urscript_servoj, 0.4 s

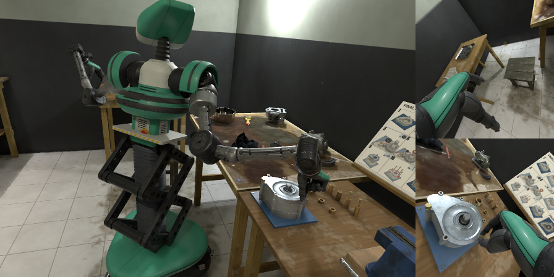R joints -41 23 106 78 83 -98 -68, -67 -688 104, 0 1 -100, 97 -24 0, 0, tips 14 37 125, 17 57 126, 7 45 71, -10 41 64, -22 40 58. L joints 5 50 79 90 59 -115 -44, 241 677 226, 0 0 -100, -100 0 0, 96, tips 15 12 123, 21 -106 124, 4 -106 125, -13 -107 122, -28 -104 102. Torso joints 200. Base. Camera -838 -746 581, 81 44 -39, 50 -86 6
servoj([-0.7159, 0.4100, 1.8504, 1.3648, 1.4450, -1.7163, -1.1941]) # right
rq_move(255) # right
set_thumb([0.014, 0.037, 0.125]) # right
set_index([0.017, 0.057, 0.126]) # right
set_middle([0.007, 0.045, 0.071]) # right
set_ring([-0.010, 0.041, 0.064]) # right
set_little([-0.022, 0.040, 0.058]) # right
servoj([0.0851, 0.8736, 1.3766, 1.5733, 1.0246, -2.0091, -0.7633]) # left
rq_move(0) # left
set_thumb([0.015, 0.012, 0.123]) # left
set_index([0.021, -0.106, 0.124]) # left
set_middle([0.004, -0.106, 0.125]) # left
set_ring([-0.013, -0.107, 0.122]) # left
set_little([-0.028, -0.104, 0.102]) # left
set_torso([0.200])
set_base([0.000, 0.000, 0.0000])

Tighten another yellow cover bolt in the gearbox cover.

rq_move(238) # right
set_thumb([0.012, 0.032, 0.125]) # right
set_index([0.018, 0.062, 0.126]) # right
set_middle([0.007, 0.045, 0.070]) # right
set_little([-0.021, 0.040, 0.058]) # right
